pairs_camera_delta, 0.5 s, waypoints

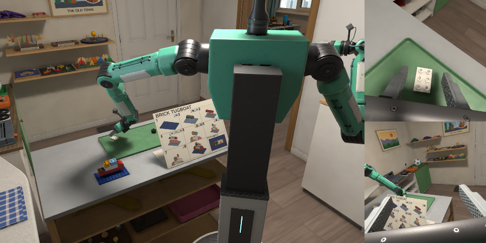R 619 -355 1336, -86 -16 48, 50 -38 77, 110. L -417 67 1731, -63 46 62, 46 -42 78, 56. Base. Camera 1700, -1 -89 -46

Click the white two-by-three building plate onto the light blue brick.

R: position x=+0 y=+0 z=+0 rotation rx=+0.1 ry=+0.0 rz=+0.0 | L: position x=-7 y=+28 z=+19 | base forward=+0 left=+0 turn_left=+0.0
